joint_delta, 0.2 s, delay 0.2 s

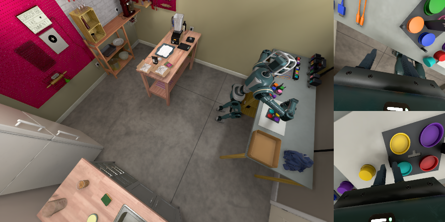R joints 90 48 -100 112 -95 81 -95, 422 -188 67, 2 0 -100, -36 -93 0, 20. L joints 74 78 -66 120 92 -99 44, 364 346 151, 0 -1 -100, 4 -100 1, 69. Torso joints 401. Base. Camera -782 -1209 1476, -15 39 -91, 96 28 -4

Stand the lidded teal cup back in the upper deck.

R529412504549478538702553 L494502496501494509499500 T506 B500500500
